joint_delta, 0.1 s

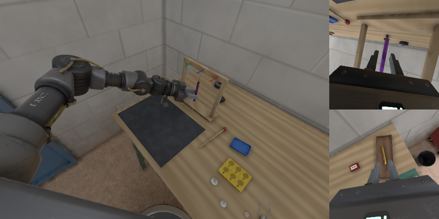R joints 86 120 -87 82 -55 -7 -77, 178 -897 168, 35 -47 -81, -80 -60 0, 24. L joints 84 22 -113 80 1 5 -94, 674 -23 111, 38 -82 -43, 91 42 0, 32. Torso joints 726. Camera 127 16 597, 64 13 -75, 20 -98 0

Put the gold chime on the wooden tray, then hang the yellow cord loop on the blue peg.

L500501500501500500500506
